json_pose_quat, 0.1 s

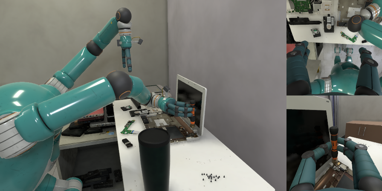R 702 -97 114, 63 -77 -7, -77 -63 1, 9, tips 0 -13 145, 12 14 146, -12 13 146. L 494 178 272, 0 0 -100, 0 -100 0, 126, tips 0 75 145, 12 -74 147, -12 -74 147. Camera 392 -761 411, 17 94 -30, 98 -20 -6
{"right": {"position": [0.702, -0.097, 0.114], "rotation": [0.298, 0.661, -0.309, 0.615], "gripper": 0.009, "thumb": [0.000, -0.013, 0.145], "index": [0.012, 0.014, 0.146], "middle": [-0.012, 0.013, 0.146]}, "left": {"position": [0.494, 0.178, 0.272], "rotation": [0.000, 1.000, 0.001, 0.000], "gripper": 0.126, "thumb": [0.000, 0.075, 0.145], "index": [0.012, -0.074, 0.147], "middle": [-0.012, -0.074, 0.147]}}

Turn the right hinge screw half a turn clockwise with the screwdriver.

{"right": {"position": [0.701, -0.098, 0.115], "rotation": [0.244, 0.686, -0.254, 0.637], "gripper": 0.000, "thumb": [0.000, 0.011, 0.132], "index": [0.012, -0.005, 0.137], "middle": [-0.012, -0.007, 0.137]}, "left": {"position": [0.493, 0.178, 0.272]}}
